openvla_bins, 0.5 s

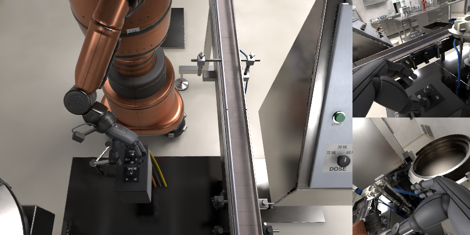R -479 -199 718, 90 44 5, -43 89 -14, 81, tips 13 -10 103, 18 89 104, 3 90 105, -11 90 102. L -131 123 847, 4 88 46, -100 0 9, 38, tips 13 -13 105, 20 -64 105, 5 -64 105, -9 -34 55. Camera 1842, 0 -45 -89

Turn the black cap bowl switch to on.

128 128 128 128 128 128 255 128 128 128 128 128 128 128 128 128 128 128 128 128 148 137 128 128 128 71 128 123 128 128 134 128 128 134 128 128 128 128
